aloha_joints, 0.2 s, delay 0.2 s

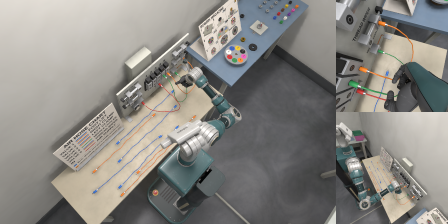R joints -10 50 23 108 52 -89 106, 446 -433 201, 44 55 -71, -1 -78 -62, 9, tips 17 30 107, 17 65 108, 6 43 74, -10 40 66, -22 39 58. Torso joints 783. Base. Camera -30 269 1702, 23 -31 -92, -73 -68 4
[-0.176, 0.868, 0.404, 1.879, 0.901, -1.545, 1.847, 0.10, 0.017, 0.030, 0.107, 0.017, 0.065, 0.108, 0.006, 0.043, 0.074, -0.010, 0.040, 0.066, -0.022, 0.039, 0.058, 0.783, 0.000, 0.000, 0.000]

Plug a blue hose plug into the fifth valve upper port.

[-0.318, 0.797, 0.254, 2.161, 0.743, -1.453, 1.797, 0.10, 0.017, 0.029, 0.107, 0.017, 0.064, 0.108, 0.006, 0.044, 0.074, -0.010, 0.040, 0.066, -0.022, 0.039, 0.059, 0.783, 0.000, 0.000, 0.000]
